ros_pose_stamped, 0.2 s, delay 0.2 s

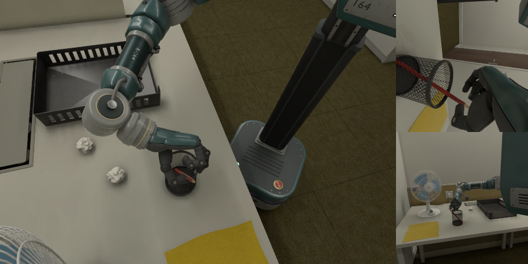R 543 -176 123, 37 66 -65, -87 49 0, 14, tips 17 27 106, 17 67 108, 6 44 74, -10 40 66, -22 39 59. Camera 726 -104 614, -50 -20 -84, -48 88 7
pose: {position: {x: 0.5428, y: -0.1755, z: 0.1230}, orientation: {x: -0.458, y: 0.783, z: 0.212, w: 0.363}}
gripper: {position: 0.0138}
thumb: {thumb_x: 0.0173, thumb_y: 0.0266, thumb_z: 0.1064}
index: {index_x: 0.0172, index_y: 0.0672, index_z: 0.1082}
middle: {middle_x: 0.0065, middle_y: 0.0435, middle_z: 0.0742}
ring: {ring_x: -0.0101, ring_y: 0.0402, ring_z: 0.0661}
little: {little_x: -0.0216, little_y: 0.0392, little_z: 0.0593}

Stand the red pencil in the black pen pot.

pose: {position: {x: 0.5258, y: -0.2047, z: 0.1662}, orientation: {x: -0.458, y: 0.783, z: 0.212, w: 0.363}}
gripper: {position: 0.0305}
thumb: {thumb_x: 0.0149, thumb_y: 0.0125, thumb_z: 0.1104}
index: {index_x: 0.0149, index_y: 0.0803, index_z: 0.1115}
middle: {middle_x: 0.0065, middle_y: 0.0436, middle_z: 0.0744}
ring: {ring_x: -0.0101, ring_y: 0.0403, ring_z: 0.0663}
little: {little_x: -0.0213, little_y: 0.0393, little_z: 0.0592}
